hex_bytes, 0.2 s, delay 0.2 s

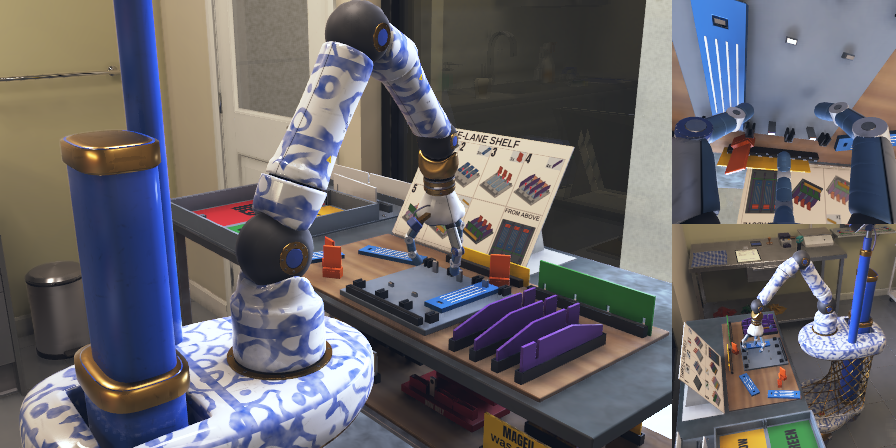R 202 475 1328, 8 98 16, -34 -12 93, 78, tips 0 -47 147, 41 24 147, -40 23 147. Base. Camera 553, -1 29 96, 100 2 0

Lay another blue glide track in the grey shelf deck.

879A1686C7A07DBA4A74E800800800800800800800800800800800800
